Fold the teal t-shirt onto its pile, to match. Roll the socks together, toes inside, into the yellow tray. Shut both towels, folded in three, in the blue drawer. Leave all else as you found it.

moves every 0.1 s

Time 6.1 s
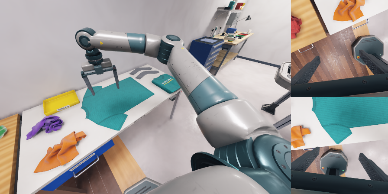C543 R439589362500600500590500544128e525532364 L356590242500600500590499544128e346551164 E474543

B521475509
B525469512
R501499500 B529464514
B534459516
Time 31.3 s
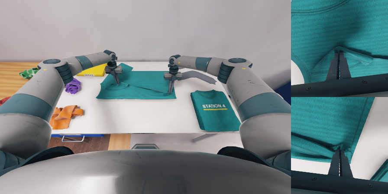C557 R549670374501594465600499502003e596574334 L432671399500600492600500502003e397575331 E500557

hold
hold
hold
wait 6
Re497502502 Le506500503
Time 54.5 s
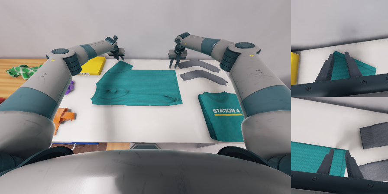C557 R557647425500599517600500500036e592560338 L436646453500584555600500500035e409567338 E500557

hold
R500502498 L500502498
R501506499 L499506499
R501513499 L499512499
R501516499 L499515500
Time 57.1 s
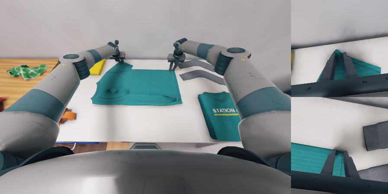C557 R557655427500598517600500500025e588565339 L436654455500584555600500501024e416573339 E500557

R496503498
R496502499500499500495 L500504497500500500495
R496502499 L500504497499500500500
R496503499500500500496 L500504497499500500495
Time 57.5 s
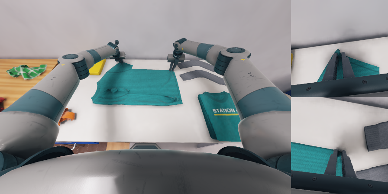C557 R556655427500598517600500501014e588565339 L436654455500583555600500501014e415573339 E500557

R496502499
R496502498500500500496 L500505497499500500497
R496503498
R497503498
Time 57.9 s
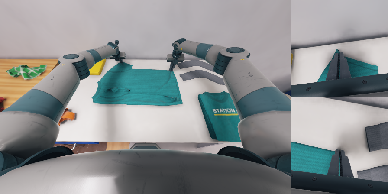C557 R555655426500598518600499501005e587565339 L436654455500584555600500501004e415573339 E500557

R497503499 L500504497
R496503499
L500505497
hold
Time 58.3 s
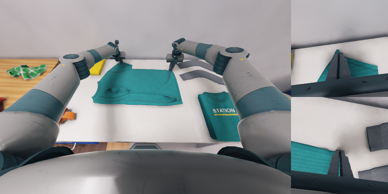C557 R554655426500598517600499501005e587565340 L436654455500584555600500501003e416573339 E500557

hold
hold
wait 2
R499501497501500501500 L500500493
R499499495 L500495487
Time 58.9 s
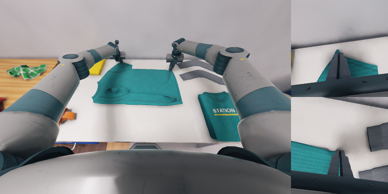C557 R554655426500598518600500501005e587565339 L436654454500584555600500501003e415573338 E500557

R500495493503500501500 L500487480
R500492490503500500500 L500479474
R501489488504501500500 L499473470
R501487487504501500500 L500472468
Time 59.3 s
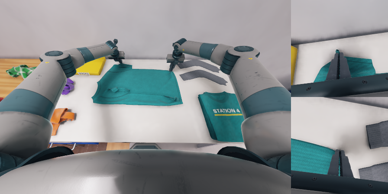C557 R554653423500598521600500501005e593563337 L436648446499584555600500501003e402568335 E500557

R501487487505501501500 L500473468
R500488488505500501500 L500474469500501500500
R500488488506500500500 L500474469e472482490
R500488487506500500500 L501474469501500500500e474481490
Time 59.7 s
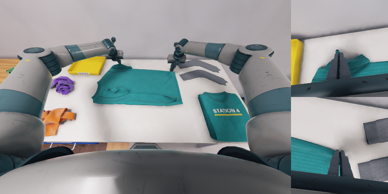C557 R554649419500596527600500500005e601559334 L437640436500583555600500500003e391562332 E500557

R499488487506500500500 L501474468501500500500
R500489486506500500500 L501476467502500500500
R500491486506500500500 L500478467
R500493485507500500500 L500481466502500500500
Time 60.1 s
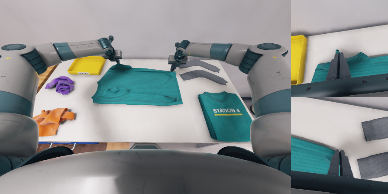C557 R554646416500594534600500500005e608557332 L437632426499582557600500501003e381556328 E500557

R500494485507500500500 L500483465502500500500
R500495484507500500500 L501486464503500500500
R500496484507500500500 L500487463503500500500
R500497484508500500500 L501489462504500500500e481497486
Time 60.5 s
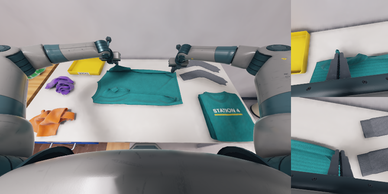C557 R554644411500591542600500500005e614556328 L437627415499580560600500501003e374555322 E500557

R500497484508500500500 L501491462504500500500
R500498484508500501500 L500494462504500500500
R500499484507499501500 L500500463504500500500
R500501484507500500500 L501507465504500500500
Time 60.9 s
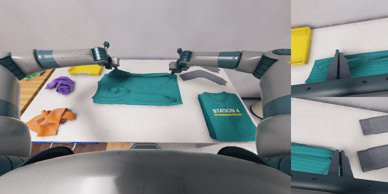C557 R554644406499587550600501500005e619558325 L437627403499577564600501501003e367555317 E500557

R500503485507500500500 L501513466504500500500
R500505485507500500500 L501518467505500500500e489517488
R500506485507500500500 L500521467505500500500e490519488
R499506486507500500500 L501522468505500500500e492520489
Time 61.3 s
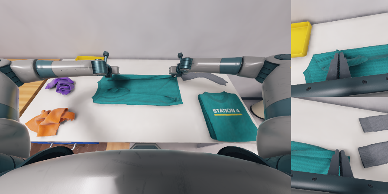C557 R554646402499582557600500500005e622561322 L437632392499573568600501501003e363560313 E500557

R500506486507500500500 L501523469505500500500e493522489
R500507487507500500500 L500524471505500500500e495524489
R500507488507500500500 L501525472505500499500e496524489
R500508487506500500500 L501525472505500499500
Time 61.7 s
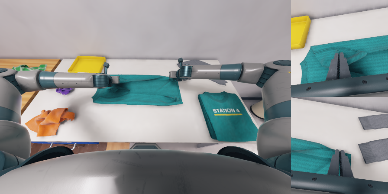C557 R554649398499578563600500500005e625565319 L438640383499570572600500501003e361568309 E500557

R500508487506500500500 L501525472505500500500
R500508486507500500500 L500524472505500500500
R500506488506500500500 L500519475504500500500
R500504490505500500500 L500515480503500500500
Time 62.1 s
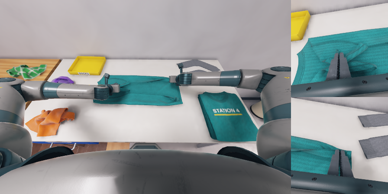C557 R554651394500573568600500500005e627570316 L438648375499566575600500501003e360576305 E500557

Re501502499 L500509487502500500500
R500501496
R500500498 L500501497
hold
hold
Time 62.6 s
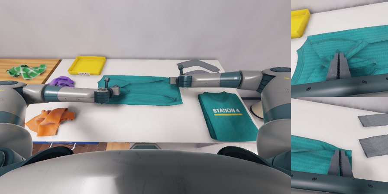C557 R554651393499572569600500500005e627570316 L438650373499565576600500501003e360579304 E500557

hold
hold
R500500499
R501501500 L500500500
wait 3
R500499495 L500498497
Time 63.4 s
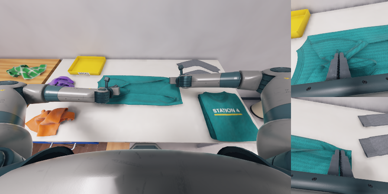C557 R554652393499572569600500500005e627570316 L438650373499565576600500501003e360579304 E500557

R500497492 L500497495
R500496489 L500495493e499497500
R500496489 L500495493501501500500e500497500
R500497492
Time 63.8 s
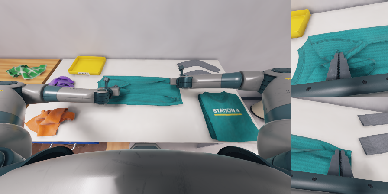C557 R554651390499572569600500500005e628570315 L438649371499565576600500501003e359578303 E500557

L500497497
hold
hold
hold
hold
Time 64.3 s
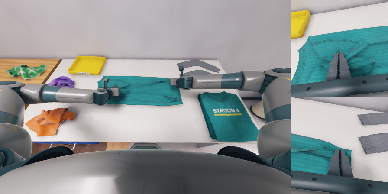C557 R554651389499572569600500500005e628570315 L438648371500564577600500500003e359578303 E500557

R500499499501499500531 L501499499500500500532
hold
hold
R500499499500500500500
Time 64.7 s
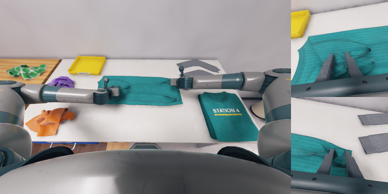C557 R554651389499572570600500501036e629570314 L438648371500564577600500500035e359578303 E500557

hold
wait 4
R500492492499500500500 L499493493499499500500
R500484486498500500500 L499486487498499500500
R501474481495500499500 L499476480496499500500
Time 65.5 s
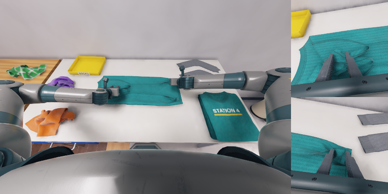C557 R554648387499573569600500501036e629569314 L438646368500565576600500501035e359577303 E500557

R503468481492501499500 L501470475494499500500
R506466485487501499500 L502466474492500500500e495477503
R509467490483500500500 L504465475490500500500e498473507
R511468495481500500500 L506465476489500500500e500471510
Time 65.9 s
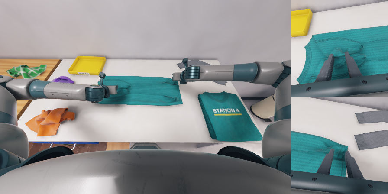C557 R556638383500582557600499501036e632560314 L439635361500572570600500501035e357571304 E500557

R512470498480500500500 L507465477489500500500e502471511
R514472503480500500500 L508466477489500500500
R516473507479500500500 L509466479489500500500
R518475515479500501500 L511466481488500501500
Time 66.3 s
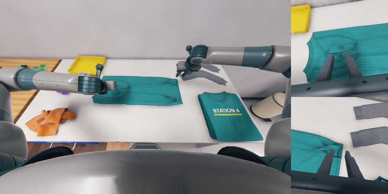C557 R561629384501593537600499501036e632548315 L441624354500580560600499501035e357561307 E500557

R520477521480500501500 L513467484489500501500
R519482523483500501500 L512472488490500500500
R516487521487500500500 L510478491492500500500
R510492514492500500500 L506486494
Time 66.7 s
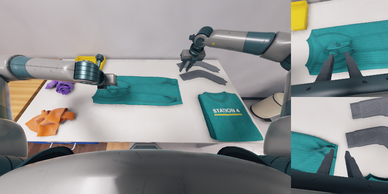C557 R567624392500598519600500501036e627543319 L445616350500586551600500501035e361554311 E500557

hold
hold
hold
hold
R500499499
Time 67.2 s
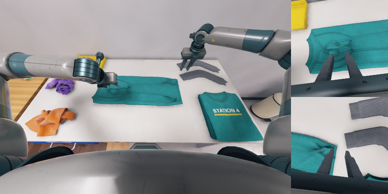C557 R568623393500598517600500501036e626542320 L446615350499587550600500501035e361552312 E500557

R499499495501500500500 L505500502
R498499487502500500500 L513500507499500500500e514497513
R497500475504500500500 L524500514498500500500
R496501463506500500500 L536500521497500500500
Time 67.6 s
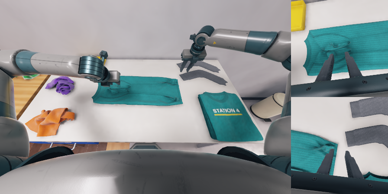C557 R567623388500598520600500501036e628542318 L450615353499587549600500501035e365552316 E500557

R496502455507500500500e523500478 L546500526496500500500
R494503452508500500500e522500478 L551501528496500500500
R494503454508500500500 L552501528496500500500
R493504456508500501500 L552502527496500500500
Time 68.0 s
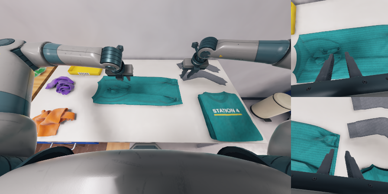C557 R566625374500596529600499501036e635543311 L466616362499590544600501501035e380552328 E500557

R493503459507500501500 L552502526496500500500e553500528
R494505462507500500500 L552503525496501500500e553499525
R494505467508500500500 L552503524496501499500
R494505473508500500500 L552503522496501499500
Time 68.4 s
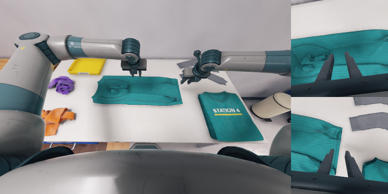C557 R564626362500593538600500500036e640545305 L483616371499592539600501501035e397551336 E500557

R494504478507500500504 L552503521497500499504
R494505481505500500500 L552504519
R495507484504500500500 L552507519499500500500
R495508486 L552509518e552507509
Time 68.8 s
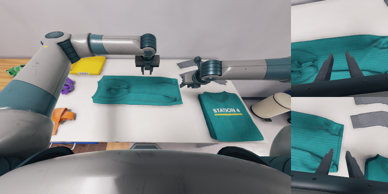C557 R562628356500590544600500500040e642548304 L500618378499593537600501501039e415552342 E500557

R495509487502500500500 L552511517e555507507
R495510487502500500500 L552513516500500499500e553509504
R495511487502500500500 L552516516e555511502
R495511488502500500500 L552518515500500499500e555513499
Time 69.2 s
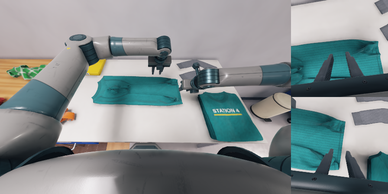C557 R561632352500589545600500500040e641552304 L518624384499593536600501501039e432555344 E500557

R495512490502500500500 L552521514e558514497
R495512491502500500500 L552523513e559515494
R495513492502500500500 L552524512500500500500
R495514493502500500500 L553525512
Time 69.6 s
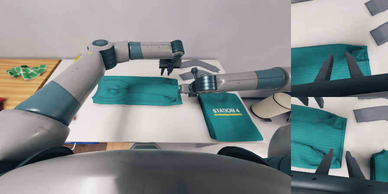C557 R560637350500588547600500500040e640555304 L535632389499594535600501501039e451560342 E500557

R495515494502500500500 L553527510
R494515496502500500500 L553528509500501499500
R494514497502500500500 L548527507
R495511499502500500500 L540522505
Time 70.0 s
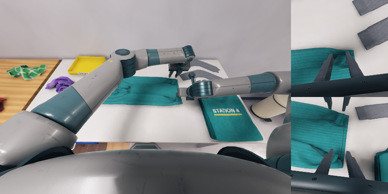C557 R558642348500587549600500500040e639560305 L552641392499594534600501501039e472566336 E500557

R497508499 L527516503
L514508501
R498501499 L505503500
hold
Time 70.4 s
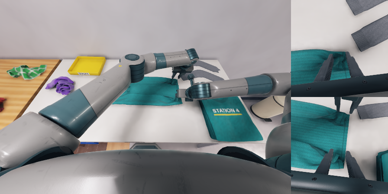C557 R558644349500587550600500500040e638562306 L557644393499594534600500500039e482568332 E500557

hold
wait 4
R498498499 L498498499
hold
hold
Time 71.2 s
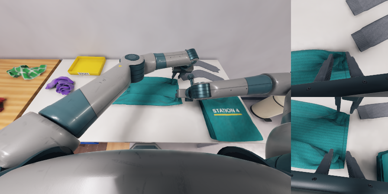C557 R557643349500587550600500500040e638562306 L557644393500594534600500500039e482568332 E500557

hold
R499502499 L498501499
R499505498 L498504500
R498510497 L498509501
R498513496e498507501 L498512501
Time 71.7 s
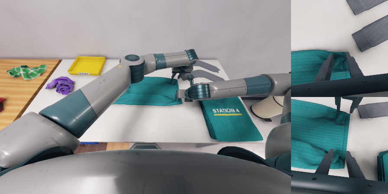C557 R557645348500587550600500500040e638563306 L557646393500594534600500500039e482569331 E500557

R498515496e498508501 L498515501500499500500
R498516496e498508501 L497515501
R498514496 L498513501
R499511497 L498510501
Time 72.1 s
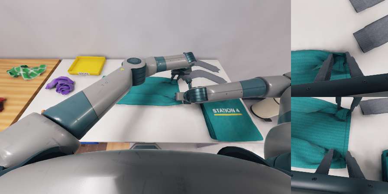C557 R557650347500587550600500500040e637565306 L557651394499594534600501501039e484572330 E500557

L498505500500500499500
L498502499
R499500499500499500500
hold
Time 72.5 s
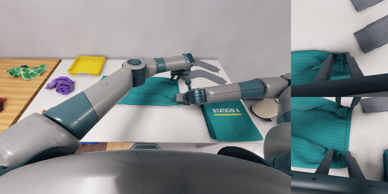C557 R557652347500587550600500500040e637566306 L557652394500594534600500501039e484573330 E500557

hold
R499499499
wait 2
R499501499 L499501499
R499502499 L499503499
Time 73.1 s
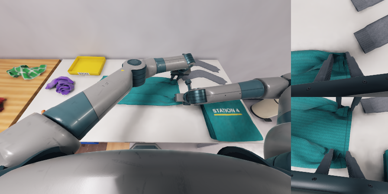C557 R557652347499587550600500501040e637566306 L557652394500594534600500501039e484573330 E500557

R499503499 L499504499
R499503499 L499504499
R499504499 L499504499
R499504499 L499505498
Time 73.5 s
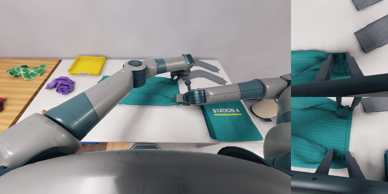C557 R557653347499587550600500501040e637567306 L557654395500594534600500501039e485574329 E500557

R500504499
R500503499 L499503499
L499502499
R499502499500500499494 L498503499499500500494
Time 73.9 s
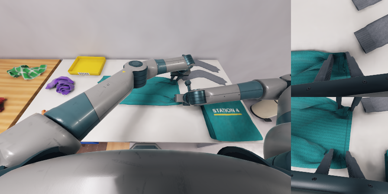C557 R557653348499586550600501501040e637568306 L557654395499594534600500501039e485574329 E500557

R498502499
R498502499499500499495 L497502499500500499494
R497503499 L496502499500500499500
R497503499499500499495 L496503499500500499495
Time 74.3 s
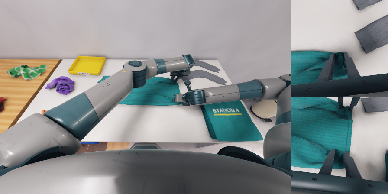C557 R556653348499586550600501501029e636568307 L556654395499594534600500501029e484574330 E500557

R497502499 L495503499
R497502499500500499496 L496502499500500499495
R496502499 L495503499
R497503499499500499495 L496503499500500500496
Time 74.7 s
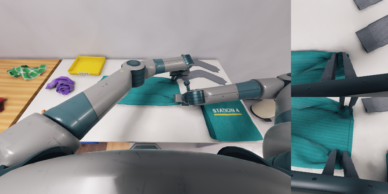C557 R555653347499586551600500501021e636568308 L555654395500594534600500501019e483574330 E500557

R496503499 L495503499
R497502499499500499495 L495502499499500500495
R496502499 L495503499
R496503499500501500494 L495503499500500499494
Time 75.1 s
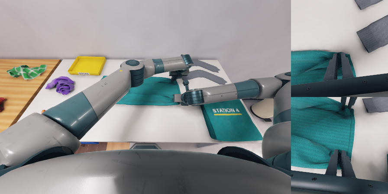C557 R554653347500586550600500501011e635568309 L554654395500594534600500501011e482574331 E500557

R496503499500500500495 L494503499500500500494
R496502499 L494503499
hold
hold
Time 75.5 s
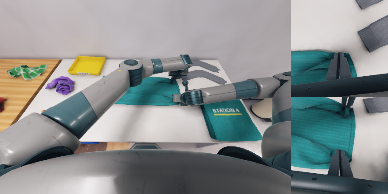C557 R553653347499586551600500501004e634569309 L553654395500594534600500501005e480574332 E500557

R498503499 L497503500500499500490
hold
hold
L497503499500500500500
hold
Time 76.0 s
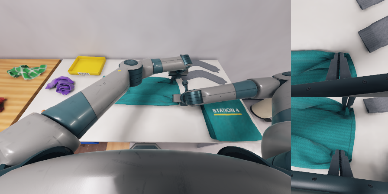C557 R553653347499586551600500501004e634569310 L553654395500594534600500501004e480574332 E500557

hold
hold
R495498499 L494498500
R491493499 L490493500
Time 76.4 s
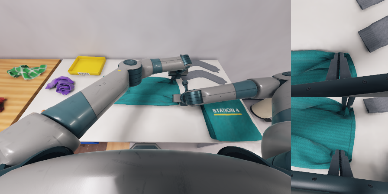C557 R553653347499586551600500501004e633569310 L553654395500594534600500501004e479574332 E500557

R485485500499500500500 L484485500
R481478500 L480477500
R478472499 L477472499
R477471498 L477470498
